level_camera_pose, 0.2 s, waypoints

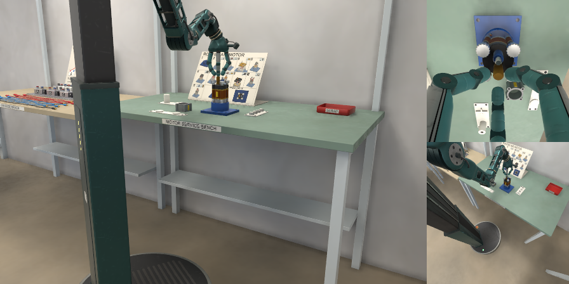R 23 132 1684, 0 100 0, -88 0 -47, 24, tips 0 -21 152, 17 10 152, -17 10 152. Base. Camera 1166, 0 26 96, 100 0 0
R506533671500600500412500453024t500500500i500500500m500500500 B500500500

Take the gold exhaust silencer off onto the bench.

R506537671500600500412500453022t500502500i498499500m502499500
